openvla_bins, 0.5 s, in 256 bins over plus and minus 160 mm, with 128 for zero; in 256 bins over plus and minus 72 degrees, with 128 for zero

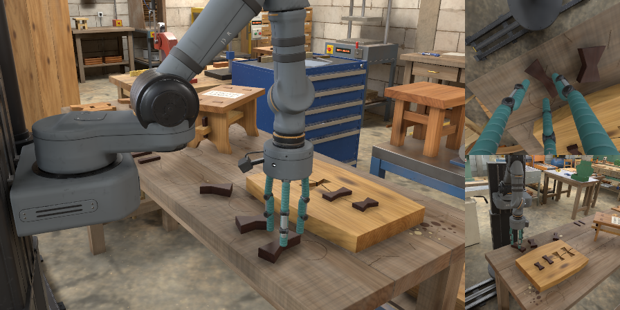R 113 163 939, 0 94 35, -77 -22 60, 59. Base. Camera 534, 0 -94 -35

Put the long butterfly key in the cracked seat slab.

128 144 135 128 128 128 46 128 128 128
